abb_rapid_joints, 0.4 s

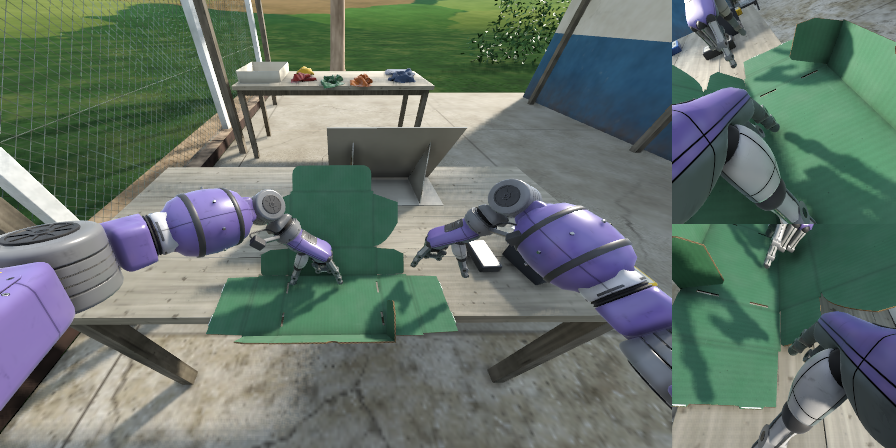R joints 70 45 -35 80 82 -86 -48, 512 -256 828, -19 -8 -98, 36 92 -14, 72, tips 15 -12 123, 15 106 123, 6 44 74, -10 40 66. L joints 99 31 -92 73 117 -61 -56, 493 47 802, -24 0 -97, -1 100 0, 71, tips 15 12 123, 15 -105 124, 6 -44 75, -10 -40 66. Torso joints 405. Base. Head 0 43. Camera 178 0 1290, 73 0 -68, 0 -100 0
T_ROB_R: MoveAbsJ [69.5,44.9,-35.0,80.0,82.4,-85.6,-48.1], vmax, fine, tool0;
T_ROB_R: g_MoveTo 72.0;
T_ROB_R: Set_thumb [15.1,-12.3,123.0];
T_ROB_R: Set_index [15.4,105.7,123.5];
T_ROB_R: Set_middle [6.1,43.8,74.3];
T_ROB_R: Set_ring [-10.1,40.2,66.2];
T_ROB_L: MoveAbsJ [98.8,30.6,-91.6,73.2,117.1,-60.7,-56.2], vmax, fine, tool0;
T_ROB_L: g_MoveTo 71.3;
T_ROB_L: Set_thumb [14.9,12.0,123.1];
T_ROB_L: Set_index [15.0,-105.0,123.6];
T_ROB_L: Set_middle [6.2,-43.6,74.7];
T_ROB_L: Set_ring [-10.1,-39.9,66.5];
Set_torso [405.0];
Set_base [0.0,0.0,0.0];
Set_head [-0.1,43.0];

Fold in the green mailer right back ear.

T_ROB_R: MoveAbsJ [77.7,33.3,-38.0,60.2,80.5,-88.0,-46.8], vmax, fine, tool0;
T_ROB_R: g_MoveTo 72.4;
T_ROB_R: Set_thumb [14.9,-12.0,123.1];
T_ROB_R: Set_index [15.3,106.0,123.4];
T_ROB_R: Set_middle [6.2,43.7,74.9];
T_ROB_R: Set_ring [-10.1,40.3,66.2];
T_ROB_L: MoveAbsJ [97.8,28.6,-92.9,69.2,118.7,-60.4,-58.9], vmax, fine, tool0;
T_ROB_L: g_MoveTo 70.9;
T_ROB_L: Set_thumb [15.0,11.9,123.1];
T_ROB_L: Set_middle [6.2,-43.6,74.6];
T_ROB_L: Set_ring [-10.1,-39.9,66.4];
